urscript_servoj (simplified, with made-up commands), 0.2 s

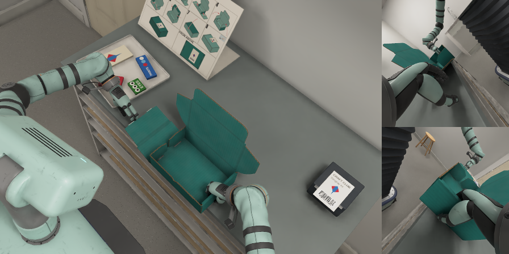R joints 47 44 -49 94 106 -71 -29, 451 -93 17, 0 5 -100, -1 100 5, 4, tips 13 32 104, 17 49 105, 4 49 105. L joints 28 60 -26 76 149 -92 -66, 444 320 31, 1 -33 -94, -3 94 -33, 43, tips 13 -11 104, 17 -67 105, 4 -68 105. Torso joints 250. Base. Camera 77 -314 1110, 39 36 -85, 72 -69 4
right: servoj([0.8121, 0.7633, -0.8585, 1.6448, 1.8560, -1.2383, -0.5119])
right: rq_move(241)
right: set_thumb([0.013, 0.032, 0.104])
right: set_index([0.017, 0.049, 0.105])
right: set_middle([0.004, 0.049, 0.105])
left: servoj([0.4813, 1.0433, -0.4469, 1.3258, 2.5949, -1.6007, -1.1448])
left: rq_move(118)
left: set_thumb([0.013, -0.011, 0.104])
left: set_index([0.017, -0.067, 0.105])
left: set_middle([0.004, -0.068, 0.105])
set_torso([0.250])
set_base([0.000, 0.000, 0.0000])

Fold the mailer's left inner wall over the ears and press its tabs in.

right: rq_move(255)
right: set_thumb([0.015, 0.047, 0.098])
right: set_index([0.017, 0.041, 0.102])
right: set_middle([0.004, 0.043, 0.102])
left: servoj([0.4695, 1.0415, -0.4183, 1.3733, 2.6663, -1.5990, -1.1182])
left: rq_move(117)
set_base([0.000, 0.000, -0.0002])
